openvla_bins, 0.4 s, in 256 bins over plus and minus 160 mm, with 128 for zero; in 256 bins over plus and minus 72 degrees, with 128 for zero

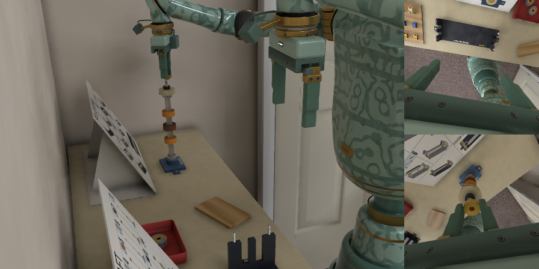R -111 -190 1434, 5 92 38, 20 -38 90, 29. L 150 -45 770, 4 93 38, -24 -36 90, 110. Base. Camera 671, -4 -93 -37

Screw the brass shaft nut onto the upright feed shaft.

127 138 129 128 128 128 53 128 128 128 128 128 128 255 128 128 128
